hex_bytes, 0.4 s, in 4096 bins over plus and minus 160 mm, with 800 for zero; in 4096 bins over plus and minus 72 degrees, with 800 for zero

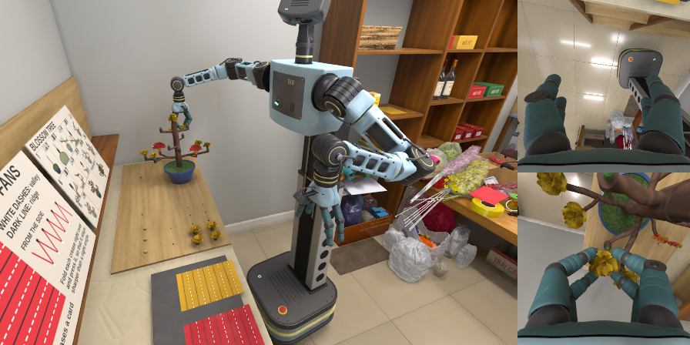R -408 465 1404, 0 100 0, -81 0 -59, 17, tips 19 -16 130, 19 18 130, -19 17 130, -19 -15 130. L 172 465 580, 0 100 0, -49 0 87, 112, tips 19 66 131, 19 -66 131, -19 -66 131, -19 66 131. Base. Camera 751, 1 47 88, 100 -2 0

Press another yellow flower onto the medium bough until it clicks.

85B83681D800800800FB0800800800800800800800800800800800800800800800800800800000800800800800800800800800800800800800800800800
